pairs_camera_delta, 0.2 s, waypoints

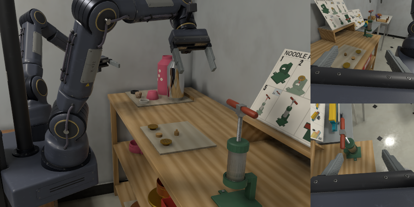R 120 -103 867, 20 90 -38, -95 9 -28, 90. L -227 -170 1432, 66 34 -67, -75 25 -62, 110. Base. Camera 546, 0 -96 -30

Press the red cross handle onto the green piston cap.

done
